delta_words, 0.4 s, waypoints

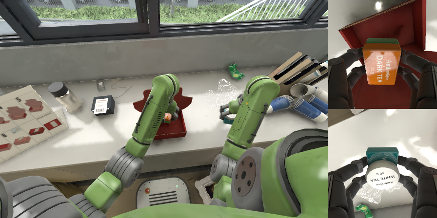R 342 573 338, 3 99 16, -98 0 18, 45, tips 18 -30 146, 18 31 146, -18 31 146, -18 -30 145. L 14 570 346, 3 99 15, -97 0 24, 45, tips 18 30 146, 18 -31 146, -18 -31 146, -18 30 146. Base. Head -7 56. Camera 746, 0 83 56, 100 0 0

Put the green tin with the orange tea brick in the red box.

R left 37 down 5 away 2 ccw 19 close 14t500534486i500450473m500452475r500547477 L left 11 down 6 near 2 cw 12 close 15t500467487i500549474m500550472r500453476 B500500500
